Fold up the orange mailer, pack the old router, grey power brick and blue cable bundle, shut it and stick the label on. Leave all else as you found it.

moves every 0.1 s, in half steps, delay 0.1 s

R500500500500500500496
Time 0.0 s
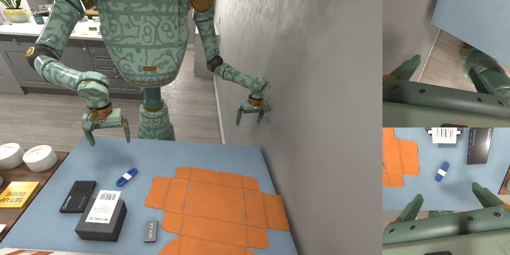C538 R433618369501600500402501480110e372561411 L583645443500600500402500479110e536586498

R508484496496496499500 L492486493500508500500
R523462488493490496495 L483464482499520497495
R538436480487482494500 L470438468497532495500
R548418473481476492494 L460420458498542493496
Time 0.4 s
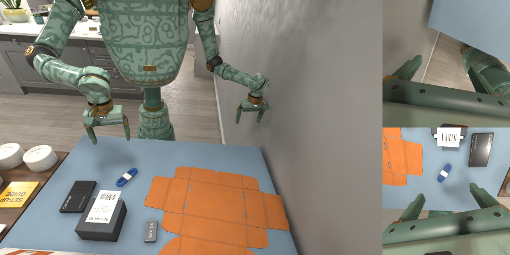C538 R436613368503600496403502476101e373560410 L581640440501600499401501489105e535586498

R553408470480474492500 L456412453496548492500
R556404469480474492494 L453408450496550492497
R556404469480474492500 L453408450498550493500
R558404470480474492494 L453408448498550493497
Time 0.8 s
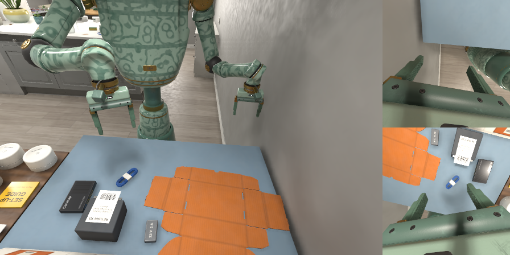C538 R447594362510598483409502458089e377554404 L571622431506600495403507523098e534587495

R558404470480474492500 L454408446496550492500e534486464
R557404472480474492494 L452406445496552492497e591462484
R557404472480474492500 L453408450498550493500e633432489
R559402472480472492494 L452408452498550493496e642408475
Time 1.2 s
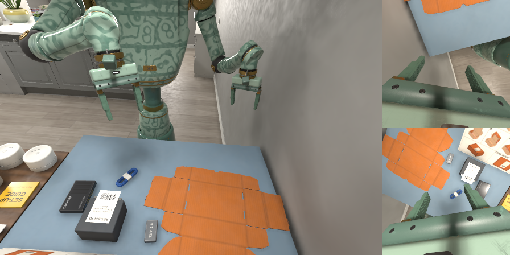C538 R459574355520594471419500441077e383546399 L561602419510599490418514556092e542583489

R557404472480472492500 L452410452497550495500e622398458
R555402471480474490494 L450408451497550495497e597394442
R555402471480474490500 L450406451497550495500e573398433
R556402473480474492495 L452406452497550495497e550402427
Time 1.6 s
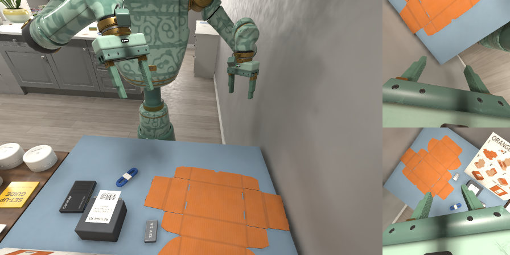C538 R471553349532587464432495427065e391538395 L551584409512598485444519581085e567563480

R556402473478474491500 L451406449497552495500e534406425
R556404473478474489496 L451406449497550495497e519412426
R551412476482476490500 L451404449495550494500e508414427
R542426479483480493500 L449402449495550494496e495420427
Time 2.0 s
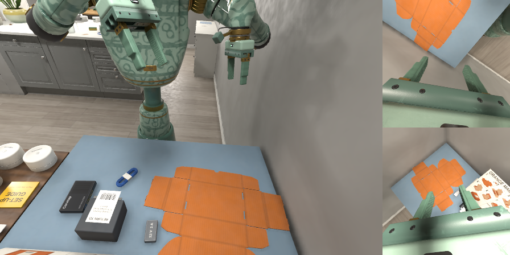C538 R483533344545579459447487416056e400529393 L541564399510597479477522595079e575544465

R527454487489488495500 L448406451497550495500e488422431
R510478495 L448406451498550493497e482418436
R500494500 L448406451496550492500e477420440
L448406451496550492500e469428444
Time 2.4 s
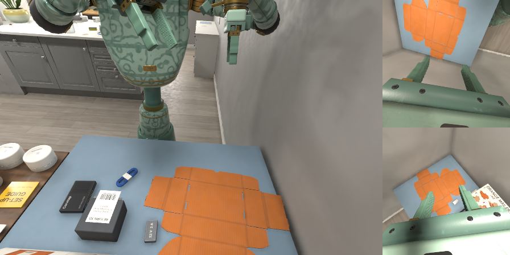C538 R488525341551575458453483413056e406523393 L531545388506597475514524596072e573526450

L455418457495544494500e470438455
L463430464497536495500e471444464
L477456478499524497500e481464480
L490478491498512499497e494486494
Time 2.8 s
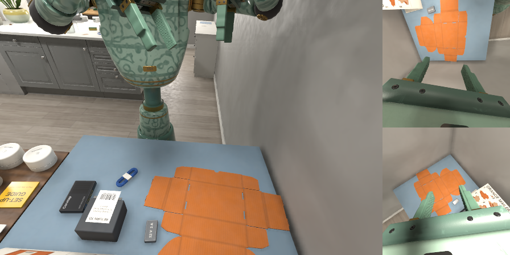C538 R487525342551575458453483414056e405523393 L522529379503596472542524587072e567512440

L498496499497502501497e500500500
Le500504500
hold
hold
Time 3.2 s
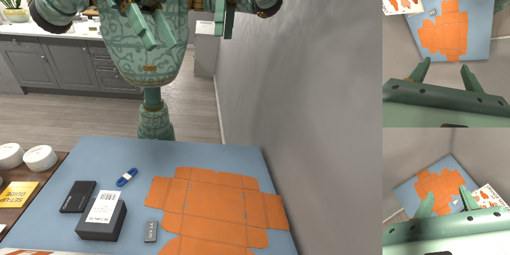C538 R488525342551575458453483414056e405523393 L522528379502596471545525586069e566510439

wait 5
R499498502 L499498502
hold
hold
hold
B500499505
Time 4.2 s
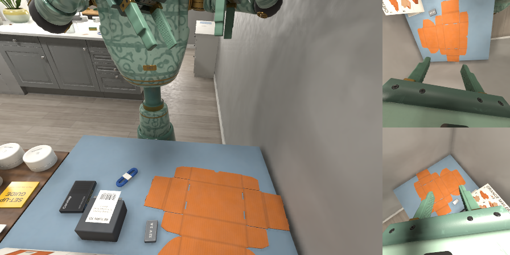C538 R488525342551575458453483414056e405523393 L522528379501596471544526586069e566510439

B501495519
B503491537
B505487553
B505485563
